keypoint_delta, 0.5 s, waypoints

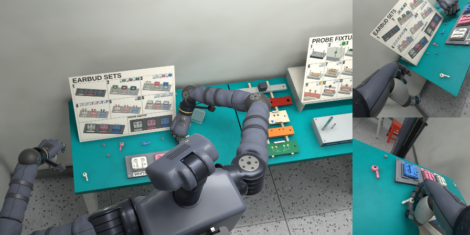R 150 1660 881, 0 100 0, -31 0 -95, 5, tips 17 31 106, 18 60 108, 6 43 70, -10 41 63, -21 40 56. L -338 1531 706, 1 100 1, -33 1 -94, 40, tips 15 -9 124, 15 -85 125, 6 -43 74, -10 -40 66, -21 -39 60. Base. Camera 1659, 6 86 51, 100 -7 0

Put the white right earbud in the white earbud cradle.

R478461479497500499489500513t500501499i500498499m500500500r500500500l501500500 L500500500499500496502500504t500500500i500501500m500500500r500500500l500500500 B500500500
